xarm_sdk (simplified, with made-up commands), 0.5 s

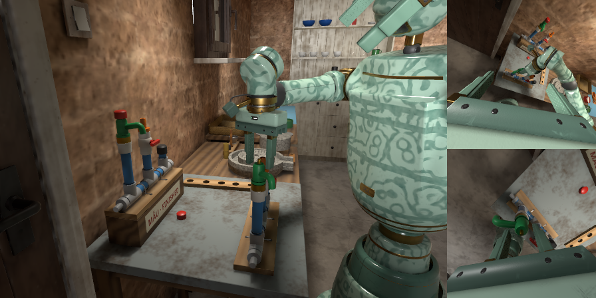R 514 51 1014, -1 0 -100, 58 -81 -1, 45. L 436 237 1285, 48 -48 -73, -32 -87 36, 110. Base. Camera 729 627 1242, -21 -93 -31, -98 22 -1
right.set_servo_cartesian([514.0, 51.2, 1013.8, -179.7, 0.6, 35.8])
right.set_gripper_position(351)
left.set_servo_cartesian([435.6, 237.1, 1285.4, 153.5, -35.1, -4.3])
left.set_gripper_position(850)
base.move(0.0, 0.0, 0.0)

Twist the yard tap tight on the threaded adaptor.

right.set_servo_cartesian([514.1, 51.0, 1000.7, -179.4, 0.0, 87.1])
left.set_servo_cartesian([435.5, 236.8, 1285.3, 153.6, -35.1, -4.4])
